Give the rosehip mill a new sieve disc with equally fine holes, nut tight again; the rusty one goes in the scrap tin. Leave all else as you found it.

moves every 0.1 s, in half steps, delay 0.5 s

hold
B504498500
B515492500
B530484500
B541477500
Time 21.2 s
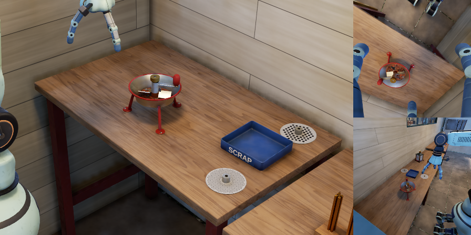C534 R449686629500600501431499573142t500418647i571541647m429541647e390623565

B546474500
B545475500
B537480500
B525487500
hold
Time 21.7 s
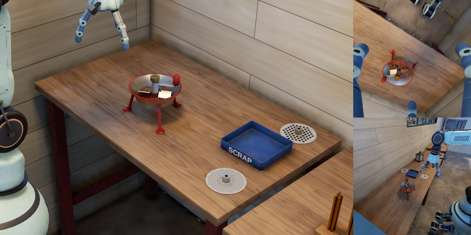C534 R461685632500600501431499573142t500418647i571541647m429541647e402623568

hold
hold
hold
hold
hold
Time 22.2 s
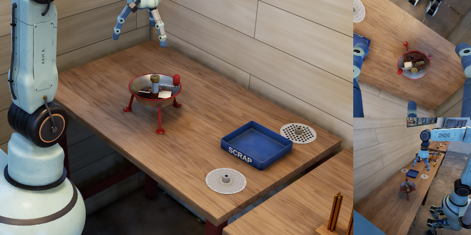C534 R481686637499600500431499573142t500418647i571541647m429541647e421623573

hold
hold
hold
R505512515500536500500t500505500i495497500m505497500
R510524531500574500500t500512500i490494500m510494500
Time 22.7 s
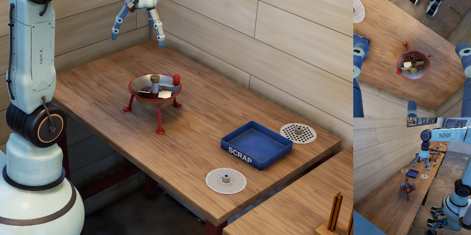C534 R480686637500600501431499573142t500418647i571541647m429541647e421623573

R513532544500588500500i490494500m510494500
R515534548500586500500t500510499i491495499m509495499
R515536548500588498500t500507500i491495500m509495500
R515538548500588498500t500506500i490495500m510495500
R515538548502586500500t500505500i490494500m510494500
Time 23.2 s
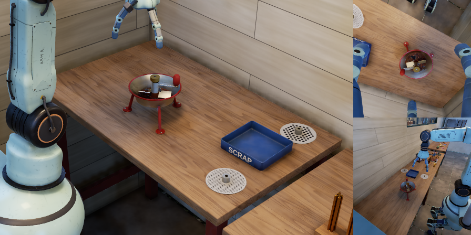C534 R480688640500600500454499589136t500423647i566538647m434538647e423623575

R515540546502588500500t500506500i490494500m510494500
R513542544500588498500t500507500i490494500m510494500
R512544541500588498500t500508500i490494500m510494500
R510548539502586500500t500509500i490494500m510494500
R511550537502586500500t500509500i490494500m510494500
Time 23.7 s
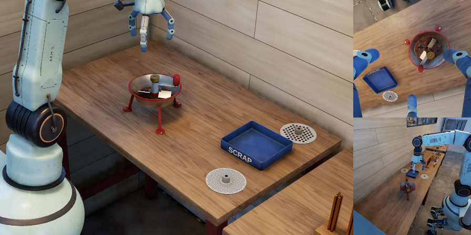C534 R485698653500600500534500594105t500436647i551530647m449530647e431626586

R510552533500588498500t500509500i489494500m511494500
R510552531500588498500t500510500i489494500m511494500
R509548526502588498500t500512500i491495500m509495500
R506540520502582498500t500512500i495497500m505497500
R502524509502552500500t500512500i497498500m503498500
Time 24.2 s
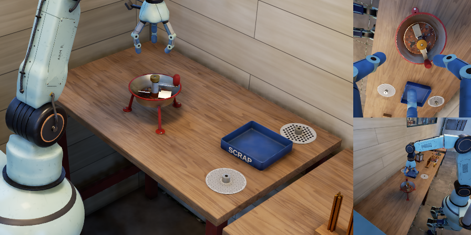C534 R488711664499600500592501538075t500448647i537521647m463521647e439630596

Rt500504499i493496498m507496498
R500500500500504500500t500517494i477486489m523486489
Rt500505499i494497498m506497498
Rt500516495i485491492m515491492
R500502500500506500500t500496503i513508505m487508505
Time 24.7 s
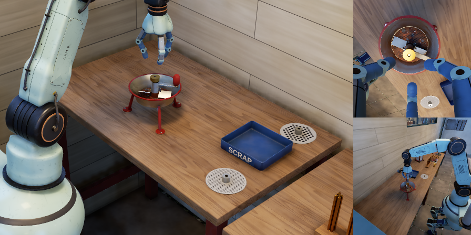C534 R490722671500600500595500468047t500465647i526515647m474515647e443634603

R498510500500538500500
R496520499500574498500i514508506
R492530498500592498500
R490536498500594500500
R492538498500594500500
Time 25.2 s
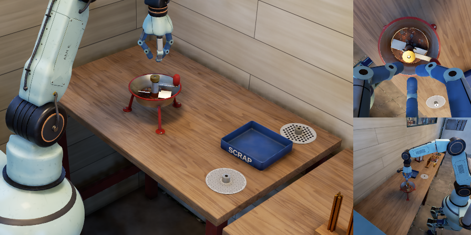C534 R490722671500600500592500460021t500477644i514508643m486508643e443634603

R494538501500596500500
R496536501500590498500
R498534500500578498500
R498534500500548500500
R500530500
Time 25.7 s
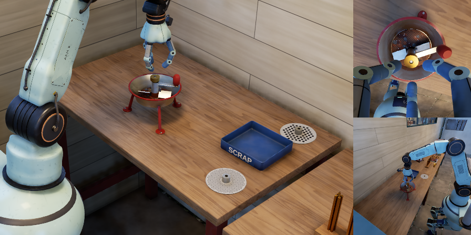C534 R488730670500600500539500408040t500472646i524514647m476514646e443635604

R500518500
R500506500
hold
hold
R502500500t500505500i495497500m503498500
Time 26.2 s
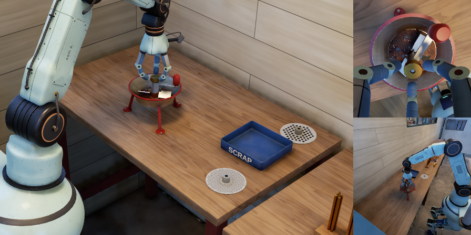C534 R487740670500600499484499401040t500472646i524514647m476514646e445637607

R502500500502500498500
R502500500m503498500
R500500500500500500500t500505500i495497500m503498500
Rt500505500i499500499m503498500
R500500500m503498500
Rt500499500i500500499m504498500
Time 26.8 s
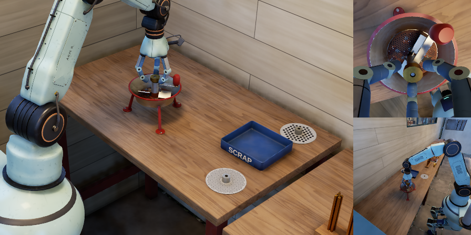C534 R487741670500600500485500401037t500474646i523513647m477514646e445637607

Rt500505498i494496498m504497498
Rt500515493i482489491m516491492
R500500500500496500500t500521490i475486486m522487487
R500500500500476500500
R500500500500458500500m521488487
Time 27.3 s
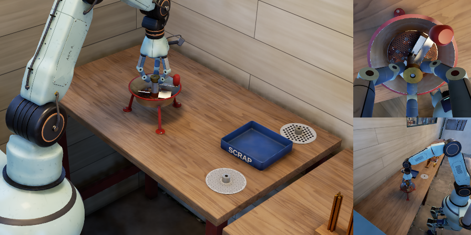C534 R488741670500600500484500401028t500478647i520512646m481511647e445637607

R500500500500458500500t500519490i478485486m522488486
R498500500500466500500t500522489i477482484m527489484
R498500500500472500500t500524486i476478481m531489481
R498498500500476500500t500526485i475476479m533489479
R498498498500478500500i476474479m534490479
R498498498498476500500m534491479
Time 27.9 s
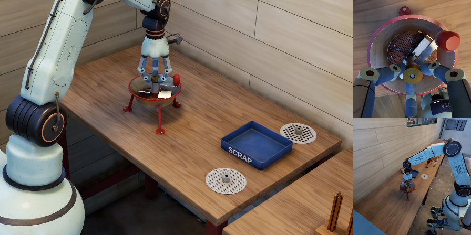C534 R488741671500600500511500401025t500481646i515514646m480507646e445637607

R500498498498474500500i477472479m533493480
R502498500500472500500i477470478m532495481
R502498500500468500500i478469478m532497481
R502498500500462500500
R504498501500454500500i479466478m533500481
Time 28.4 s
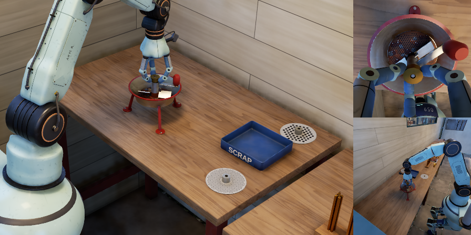C534 R487741670500600500531500405024t500481646i515516646m482504645e445637607

R504498501500446500500
R504498501500436500500t499526485i480465478m533501482
R504498503500434500500
R505498505500456500500
hold
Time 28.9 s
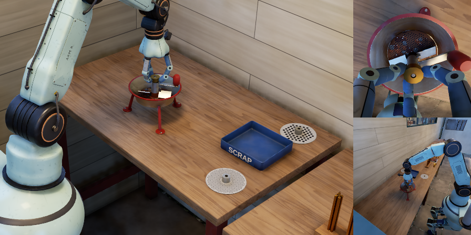C534 R487741670500600500560500420023t500481646i514517645m482503644e445637607

Rt499525486i472471476m526493484
Ri470472476m524491484
R506500511502496500500t500524487i471474478m521491487
R506500511502470500500t500522488i473476480m518493489
R506498511500440500500t500520490i475477483m516494491
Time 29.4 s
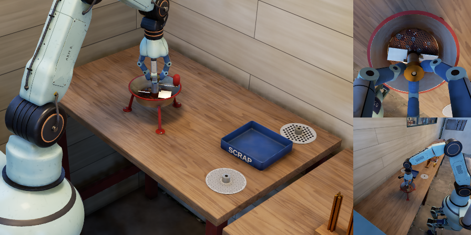C534 R487741669500600500588499452024t500481646i523510647m488511644e445636606

R504498511500414500500t500519490i476478484m515495492
R504500511500396500500t500518491i477479485m514496493
R502500511500390500500i478480485m514496493
R500498510500392500500t500517492i478480486m513496494
R498498510500392502500i478481486m512496494
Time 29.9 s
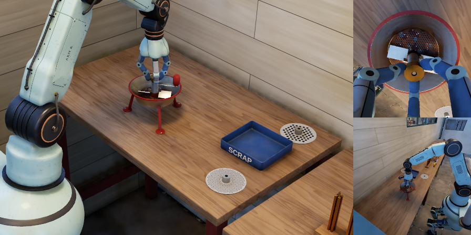C534 R487741669500600500596500473025t500481646i524509647m488511644e445636607

R496500509500390502500
R494500509500390502500
R493498507500388502500t501517492i479481487m512496495
R493498505500390502500
R491498504500390500500
